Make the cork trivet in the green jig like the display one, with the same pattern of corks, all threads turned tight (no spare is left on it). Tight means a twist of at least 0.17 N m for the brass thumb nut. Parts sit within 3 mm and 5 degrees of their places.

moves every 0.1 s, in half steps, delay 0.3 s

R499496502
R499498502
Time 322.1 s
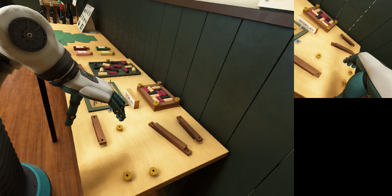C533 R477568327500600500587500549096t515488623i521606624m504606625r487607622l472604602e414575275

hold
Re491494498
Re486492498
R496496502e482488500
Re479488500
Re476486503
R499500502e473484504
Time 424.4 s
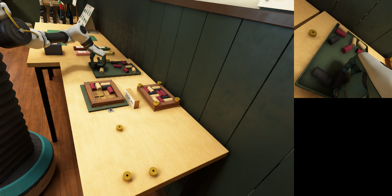C533 R440601485500600501592500539027t515517624i515574625m506544571r490540563l479539556e381547402

hold
R497482500i503479495m500500497r500501497l500501498
R497460500
R502442491501498498500m500500497l500501498
R506440477501494496500r499501499
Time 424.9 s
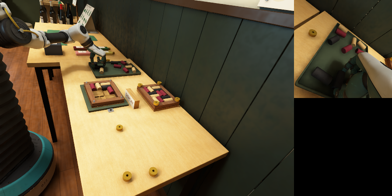C533 R440601485500600501592500539027t515517624i515574626m506544567r491540559l479540553e381547402

R518454447503486490500
R533476410507478485500m500501499r499501499l500501499
R543492387511474481500
R542496384511472481500
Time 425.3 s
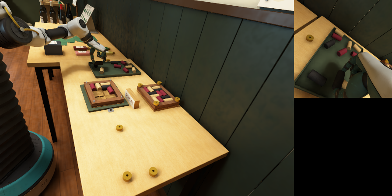C533 R440593483501600501591498541027t515517624i515574626m506544564r490541557l478541552e385545398

R529496409510476485500
R513498453
R502500488
R497498503500500500500
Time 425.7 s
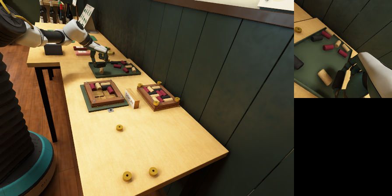C533 R449590464513599508583485554028t515517624i515574626m506545563r490542556l478542551e399530370

R497498503
hold
hold
hold
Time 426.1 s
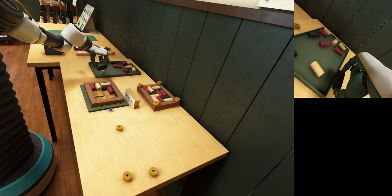C533 R450590458515598512579481559028t515517624i515574626m506545563r490542556l478542551e404522364

hold
R500498503
hold
hold
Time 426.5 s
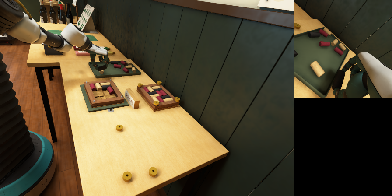C533 R450590458515598512579481559028t515517624i515574626m506545563r490542556l478542551e404522364

hold
B499499499
B495495494
B489489487
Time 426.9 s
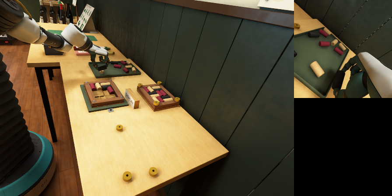C533 R451590458515598512579481559028t515517624i515574626m506545563r490542556l478542551e404522364

B483483481
R501498493 B479478476
B476475473
B474474471
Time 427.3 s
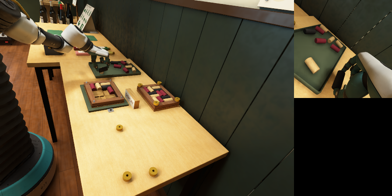C533 R454590452515598511580481557028t515517624i515574626m506545563r490542556l478542551e405522359

B475476472
B477478474
B481482479
B486486485
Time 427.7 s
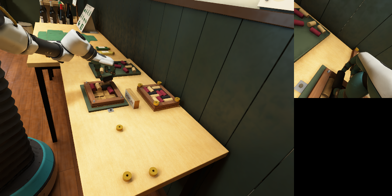C533 R466590425516598510584481550028t515517624i515574626m506545563r490542556l478542551e409522340

B493493492
hold
hold
hold
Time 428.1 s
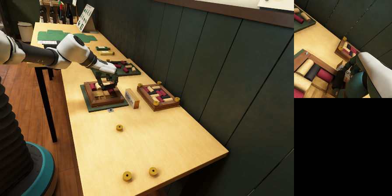C533 R471590407517598510587481545028t515517624i515574626m506545563r490542556l478542551e410522322

hold
hold
hold
hold
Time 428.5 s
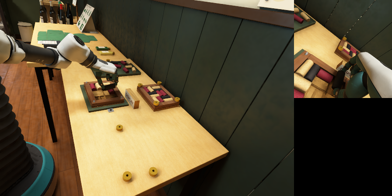C533 R471590408517598509587481545028t515517624i515574626m506545563r490542556l478542551e410522322

hold
hold
R500500500
R503506500
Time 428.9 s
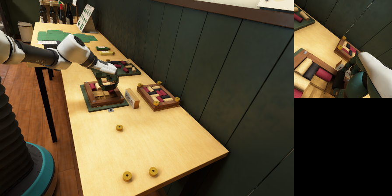C533 R471590407517598509587481545028t515517624i515574626m506545563r490542556l478542551e410522322

R503522500498500499500
R502536501
R498530499
R499510502
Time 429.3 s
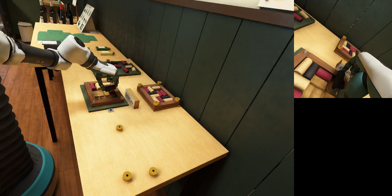C533 R472592407517598509587481545028t515517624i515574626m506545563r490542556l478542551e409523323

hold
R499498502
hold
R499500502
R499502502
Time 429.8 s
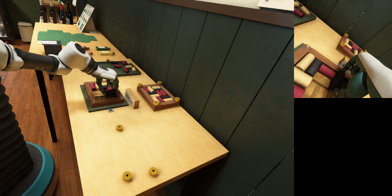C533 R472596407517598509587481545028t515517624i515574626m506545563r490542556l478542551e406527325

R499504502
R499506502
R499508502
R499508502
R499506502
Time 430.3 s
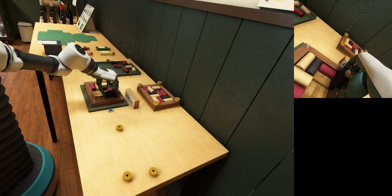C533 R472597407517598509587481545028t515517624i515574626m506545563r490542556l478542551e405528325

hold
hold
Rt502516497i502485497r500501500
Rt500506499i500495499
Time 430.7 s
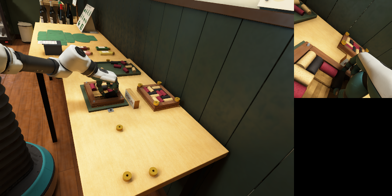C533 R472599407517598509587481545028t515517624i515574626m506545563r490542556l478542551e404529326

R499496502t500499500i500501500r500499500
Rt500497500i500503500r500499500
R499496502t500495500i500504500
Rt500492500i500509500m500499505r500500503l500498504
Rt500496500i500507500m500498507r500499504l500499503
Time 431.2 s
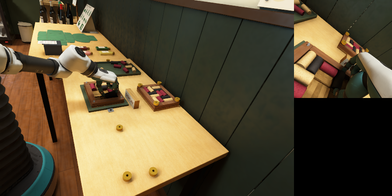C533 R472599407517598509587481545031t515515624i515576626m506545563r490542556l478542551e404529326

Ri500504500m500498508r500499508l501498506
R499494502t500501500m500500506l501500503
R497482503i500499500m500501504l500500503
R496470507499496502500r500500502l500500502
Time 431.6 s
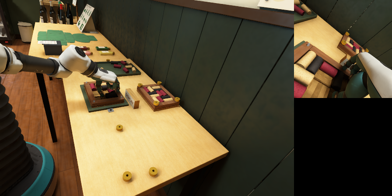C533 R472599407517598509587481545039t515509624i515584626m506543570r490541561l478540554e404529326

R491468526499486502500
R484474547497476503500m500500501r500500501
R477484562496468505500l501500501
R475492570496462505500
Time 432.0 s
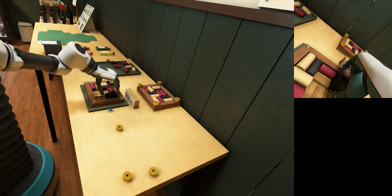C533 R472595408517598509586481547039t515510624i515583626m506544573r490540565l478540558e406527325

R474498572496460505500
R474498572496460505500l500499501
R472498571496462505500
R475496570496462505500
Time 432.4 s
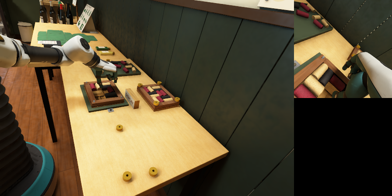C533 R467593421511599510572485568038t515510624i515583626m506544574r490540566l479540559e406531331

R474498572495460503500
R472496573495458503500
R470498579495456503500
R469496584493454502500
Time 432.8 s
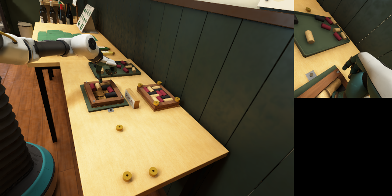C533 R461593435506599509552489585038t515510624i515583626m506544574r490540566l479539560e406536342

R468496588493450502500
R465496591493448502500
R463496600492444501500
R460498600493444499500
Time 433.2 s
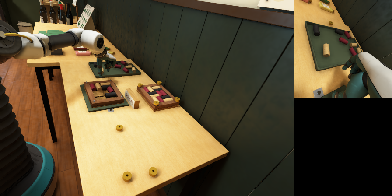C533 R455593451501600506524494597038t515510624i515583626m506544574r490540566l479539560e406540359

R466500587493452499500
R474506562496464499500
R486510532498480499500
R491514511
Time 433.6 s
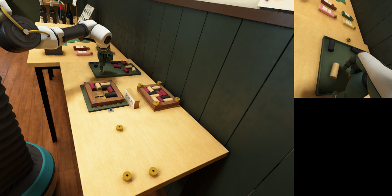C533 R449594468499600501491499600038t515510624i515583626m506544574r490540566l479539560e405540378

hold
hold
hold
hold
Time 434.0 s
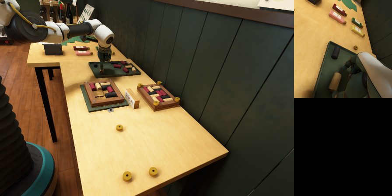C533 R446596475499600500478500598038t515510624i515583626m506544574r490540566l479539560e404537391

hold
hold
hold
R498496496
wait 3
R497512500t500505500i500494500
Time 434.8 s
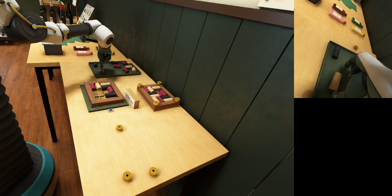C533 R447596474500600500479500598038t515510624i515583626m506544574r490540566l479539560e403537391

R497528500498500499500t500511500i500489500
R497526500t500501500i500499500
Rt501507499i501494499m500500499r500500499l500501499
R498502499t501514498i502487498m500500497r500500497l501501498
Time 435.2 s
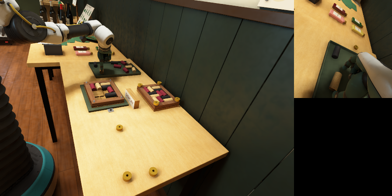C533 R447598474500600500479500598035t515512624i515580626m506544574r490540566l479539560e403537392

Rt501522496i502479496l501500497
Rt501520496m500500497r500500497l501501497
Rt501521496i502480496m500500497r500500497
Rm500500497r500500497l501500498
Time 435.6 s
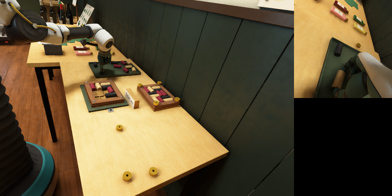C533 R447601474500600499479501598027t515517624i516576625m506544572r490540564l479539558e403537393

R497492500m500500497r500500497l500500498
R497472497m500500497l500500498
R498448496m500500497r500501497l500500498
R504438485503506500500
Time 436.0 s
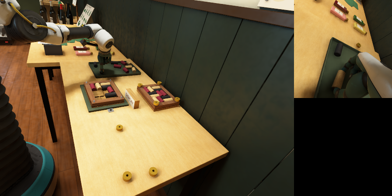C533 R447601474500600499479501598027t515518624i515575625m506544569r490540561l479540555e403537393

R511444468503516500500m500500497r500501498l500501498
R525466427506536500500
R536484395507554501500
R542494379508562499500t502520496m500501499r500501499l500501499
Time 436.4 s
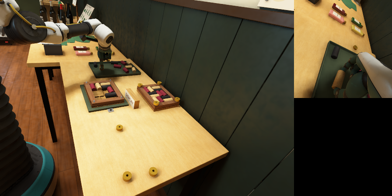C533 R447593473500600500481500598027t515518624i516575625m506544565r490541558l479540553e404538386

R541494383508560499500
R538496393510554498500
R534498403508550496500
R531498411505546497500
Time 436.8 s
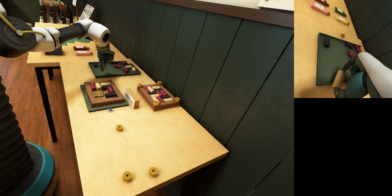C533 R455590453501600504516495599027t515518624i516575625m506544563r490542557l478541551e408539357

R528498417505544497500
R527498421505542497500
R526498425505540497500
R526498428504540498500
